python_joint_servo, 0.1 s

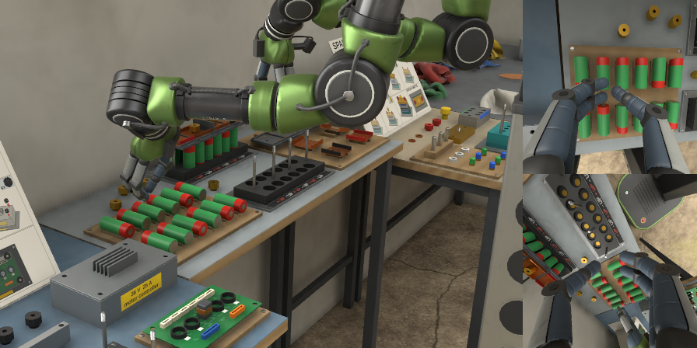R joints -40 -5 118 -39 -97 -116, 396 -45 1052, 1 -1 -100, -82 57 -1, 26, tips 0 -21 145, 12 22 146, -12 22 146. L joints 11 5 83 49 -93 57, 542 195 939, 33 -18 -93, -26 -96 10, 4, tips 0 11 145, 12 -11 146, -12 -10 146. Torso joints 816. Base. Camera -150 1258 1463, 37 -85 -37, -91 -41 2
right.servo_j([-0.705, -0.093, 2.051, -0.686, -1.701, -2.017])
right.gripper.move(0.026)
right.move_thumb(0.000, -0.021, 0.145)
right.move_index(0.012, 0.022, 0.146)
right.move_middle(-0.012, 0.022, 0.146)
left.servo_j([0.200, 0.096, 1.445, 0.863, -1.622, 0.990])
left.gripper.move(0.004)
left.move_thumb(0.000, 0.011, 0.145)
left.move_index(0.012, -0.011, 0.146)
left.move_middle(-0.012, -0.010, 0.146)
torso.move(0.816)
base.move(0.000, 0.000, 0.000)

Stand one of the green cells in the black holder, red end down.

right.servo_j([-0.705, -0.085, 2.043, -0.681, -1.703, -2.014])
right.gripper.move(0.031)
right.move_thumb(0.000, -0.025, 0.145)
right.move_index(0.012, 0.023, 0.147)
right.move_middle(-0.012, 0.023, 0.147)
left.servo_j([0.203, 0.088, 1.451, 0.879, -1.619, 0.972])
left.gripper.move(0.001)
left.move_thumb(0.000, 0.007, 0.145)
left.move_index(0.012, -0.006, 0.147)
left.move_middle(-0.012, -0.006, 0.147)
